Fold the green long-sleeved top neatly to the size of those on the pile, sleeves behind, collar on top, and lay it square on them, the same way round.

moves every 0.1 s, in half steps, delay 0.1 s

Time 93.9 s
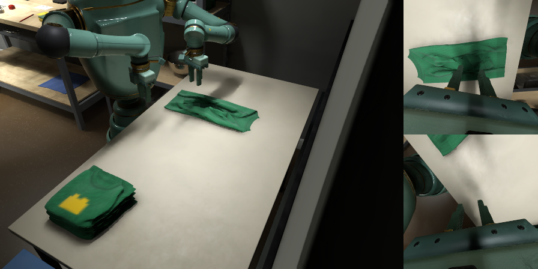C539 R445657497500600500569500428033e399578446 L494655527500600500431500573035e532621584

B500508555
B500509565
B500510569
B500510567
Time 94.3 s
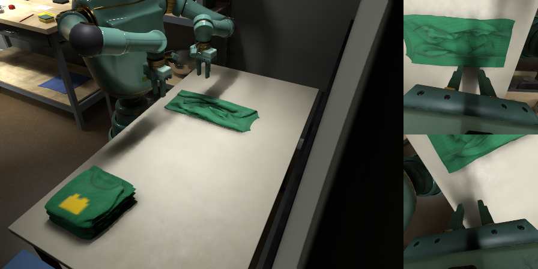C539 R460658507500600500580500440033e420578448 L503655545500600500420500560035e531621605

B500509560
B500507548
B500504532
hold
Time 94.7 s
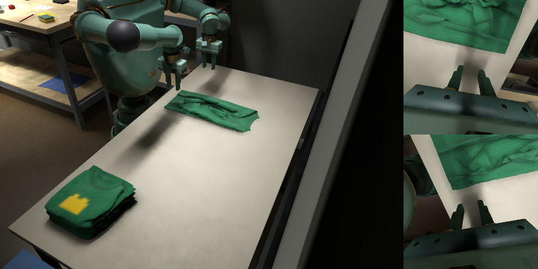C539 R472658519500600500589500454033e444578455 L508655563500600500412500547035e526621628

hold
hold
hold
hold
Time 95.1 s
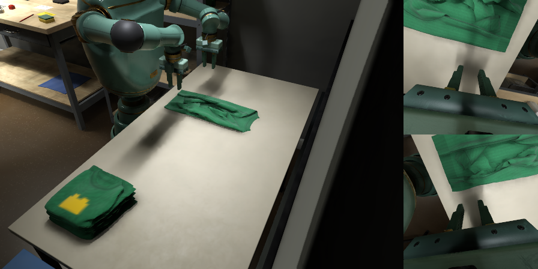C539 R473658519500600500589500455033e447578457 L508655564500600500411500546035e525621631

R495504504 L488504501
R492512507503500499500 L478508499497500501500
R488516510 L471514498
R487518511503500499500 L469516499497500501500
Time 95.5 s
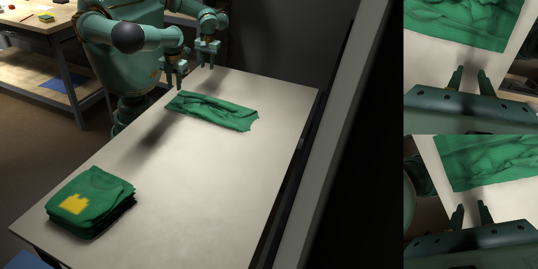C539 R472659520500600501589500455033e447579457 L506657564500600499411500546035e525622631

R486522513 L464518499
R485524515504500497500 L462522500496500503500
R485526515504502497500 L460526499
R485528515504502497500 L460528499496500503500e480538496
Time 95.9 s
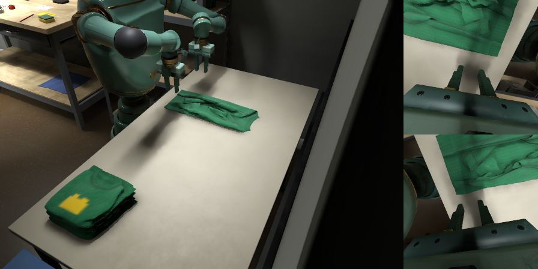C539 R469664523501600503589500455033e448583457 L498661564499600497411500546035e523626631

R485530515504500497500 L461530497496502503500
R486530513504500497500 L461532497496500503500
R486532513 L464534499497500501500
R489534512503500499500 L466536500497500501500
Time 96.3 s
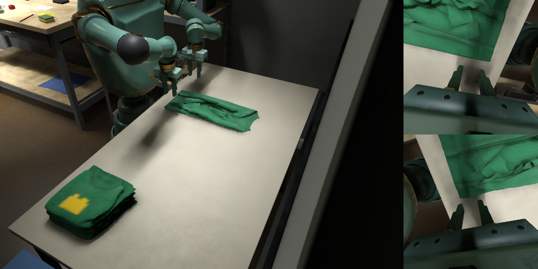C539 R466671526503600505589500454033e450588457 L490668564497600495411500546035e519634630

R492532511 L469538499
R492532511 L471538498497500501500e466542505
R493530510501500498500 L473538499e462542507
R494530508 L477536501e464538508
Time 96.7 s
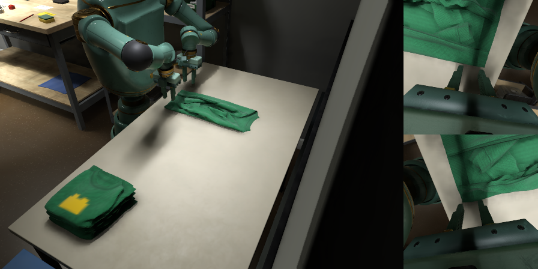C539 R464678529503600507589500454033e451594459 L484676563497600493411500546035e513642630

R494528506 L479534500e468532508
R494524506503500499500 L482532500497502501500e470528509
R494520506 L485528499e473524508
R495518504 L488524501e478520507
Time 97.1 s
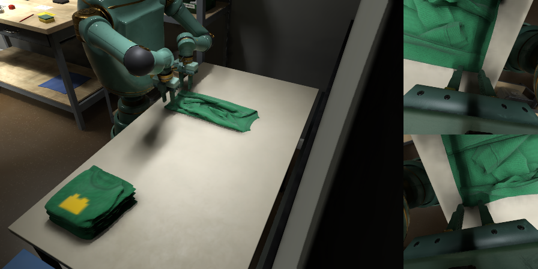C539 R463683530504600508589500454033e452599460 L480683563496600492411500546035e506649632

R499510502 L493514501e486512504
Le495504502
L500500500
hold
